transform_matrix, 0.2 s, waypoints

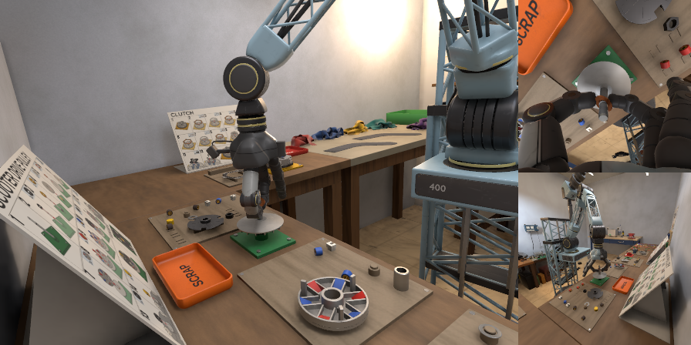R 540 -290 66, 0 0 -100, -83 -55 0, 15, tips 0 -24 156, 30 109 169, 0 14 158, -30 108 169. Base. Camera 950 186 321, -64 -73 -26, -73 67 -9
matrix: 0.552 -0.834 0.000 0.540 -0.834 -0.552 0.004 -0.290 -0.003 -0.002 -1.000 0.066; gripper: 0.015; thumb: 0.000 -0.024 0.156; index: 0.030 0.109 0.169; middle: 0.000 0.014 0.158; ring: -0.030 0.108 0.169
base: 0.000 0.000 0.000

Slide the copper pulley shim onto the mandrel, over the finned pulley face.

matrix: 0.551 -0.835 -0.001 0.538 -0.835 -0.551 -0.001 -0.292 0.000 0.001 -1.000 0.050; gripper: 0.009; thumb: 0.000 -0.021 0.156; index: 0.030 0.108 0.170; middle: 0.000 0.012 0.158
base: 0.000 0.000 -0.001
